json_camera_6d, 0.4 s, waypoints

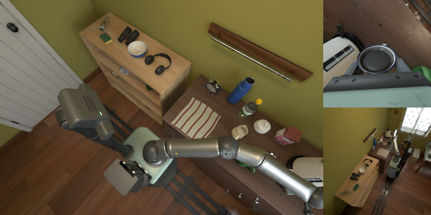R 659 392 792, 31 21 93, -94 18 28, 80. Base. Camera 1844, -2 -40 -92
{"arm": {"position": [0.659, 0.392, 0.792], "rotation": [0.109, 0.960, -0.257, -0.944, 0.181, 0.276], "gripper": 0.080}, "base": [0.000, 0.000, 0.000]}

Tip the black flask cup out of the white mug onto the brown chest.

{"arm": {"position": [0.667, 0.396, 0.797], "rotation": [-0.373, 0.918, -0.133, -0.889, -0.313, 0.333], "gripper": 0.070}, "base": [0.000, 0.000, 0.000]}
